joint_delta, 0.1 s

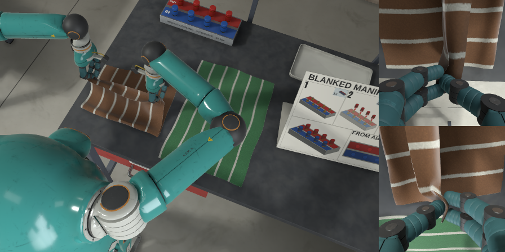R joints 86 51 -67 102 89 -91 69, 452 -125 103, 0 0 -100, 100 0 0, 0, tips 0 -5 145, 12 10 147, -12 10 146. L joints 84 50 -66 102 -91 92 -111, 448 123 99, -2 0 -100, -100 0 2, 0, tips 0 5 145, 12 -6 147, -12 -4 144. Torso joints 479. Base. Camera -73 -405 1119, 41 12 -90, 37 -93 4

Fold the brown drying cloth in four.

R493479492450482512468500t500529481i500477488m500478489 L494481490450483487466500t500474484i500524487m500516492
